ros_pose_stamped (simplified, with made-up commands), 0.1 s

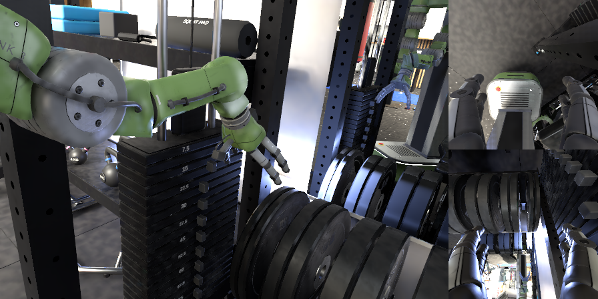R 634 -638 744, 41 -40 -82, 71 71 0, 126, tips 18 -74 147, 18 74 147, -18 74 147, -18 -74 147. L 383 -63 652, 0 0 -100, 0 -100 0, 126, tips 18 74 147, 18 -74 147, -18 -74 147, -18 74 147. Camera -66 -488 1045, 93 -10 -36, -8 -99 7
right_pose: {position: {x: 0.6339, y: -0.6381, z: 0.7444}, orientation: {x: 0.364, y: 0.882, z: -0.113, w: 0.278}}
right_gripper: {position: 0.1261}
right_thumb: {thumb_x: 0.0184, thumb_y: -0.0738, thumb_z: 0.1467}
right_index: {index_x: 0.0184, index_y: 0.0737, index_z: 0.1467}
right_middle: {middle_x: -0.0184, middle_y: 0.0737, middle_z: 0.1467}
right_ring: {ring_x: -0.0184, ring_y: -0.0737, ring_z: 0.1467}
left_pose: {position: {x: 0.3831, y: -0.0626, z: 0.6523}, orientation: {x: -1.000, y: 0.000, z: 0.001, w: 0.001}}
left_gripper: {position: 0.1261}
left_thumb: {thumb_x: 0.0184, thumb_y: 0.0740, thumb_z: 0.1466}
left_index: {index_x: 0.0184, index_y: -0.0741, index_z: 0.1465}
left_middle: {middle_x: -0.0184, middle_y: -0.0741, middle_z: 0.1465}
left_ring: {ring_x: -0.0184, ring_y: 0.0741, ring_z: 0.1465}

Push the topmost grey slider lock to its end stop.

right_pose: {position: {x: 0.6513, y: -0.6291, z: 0.7360}, orientation: {x: 0.364, y: 0.882, z: -0.113, w: 0.278}}
right_index: {index_x: 0.0184, index_y: 0.0736, index_z: 0.1467}
right_middle: {middle_x: -0.0184, middle_y: 0.0736, middle_z: 0.1467}
left_pose: {position: {x: 0.3833, y: -0.0626, z: 0.6519}, orientation: {x: -1.000, y: 0.000, z: 0.001, w: 0.000}}
